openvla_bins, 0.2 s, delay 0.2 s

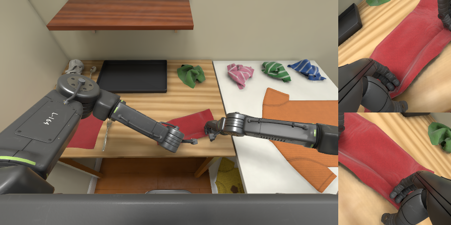R 189 111 680, 0 74 68, -26 -65 71, 28, tips 13 19 105, 18 60 105, 4 60 105, -11 61 102, -23 62 92. L 30 142 659, 12 71 69, 10 69 -72, 28, tips 13 -19 105, 18 -60 106, 3 -59 105, -11 -60 102, -23 -62 92. Base. Head 0 57. Camera 1502, 0 -54 -84

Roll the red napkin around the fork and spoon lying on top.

128 128 128 128 128 128 89 128 128 128 128 128 128 128 128 128 128 128 128 128 128 128 128 128 128 128 128 128 88 128 128 128 128 128 128 128 128 128 128 128 128 128 128 128 128 128 128 128 128
